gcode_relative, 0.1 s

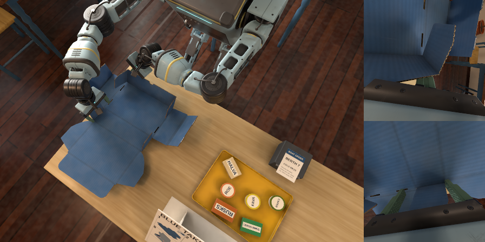R 685 -183 51, 1 1 -100, 100 0 1, 101. L 457 -180 41, 34 -50 -80, -17 -87 47, 0. Base. Camera 776 349 946, -26 -20 -94, -54 84 -2

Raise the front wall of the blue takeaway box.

T1 G91 G1 X-6.1 Y-1.3 Z9.0 A-0.1 B1.2 C0.3 S100.2
T2 G91 G1 X0.0 Y0.0 Z0.0 A0.0 B0.0 C0.0 S0.5
